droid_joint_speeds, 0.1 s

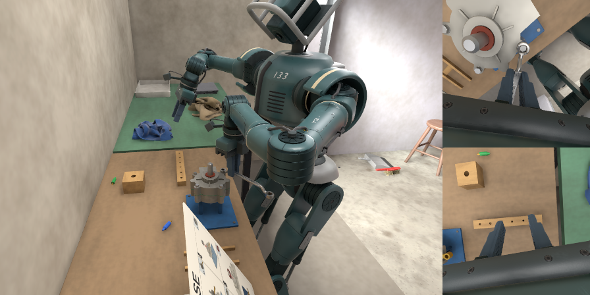R joints 91 74 -84 141 -107 87 73, 371 -261 210, 40 -4 -92, -9 -100 0, 40. L joints 85 37 -89 135 -94 91 33, 283 101 146, -1 0 -100, -91 -41 1, 11. Torso joints 418. Base. Camera 606 782 598, -34 -83 -44, -93 37 2

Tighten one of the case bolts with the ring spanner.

[0.00, 0.00, 0.00, 0.01, 0.00, 0.01, 0.01, 0.64, 0.02, 0.06, -0.02, 0.01, -0.08, -0.01, -0.69, 1.00, 0.000, 0.000, 0.000, 0.00]
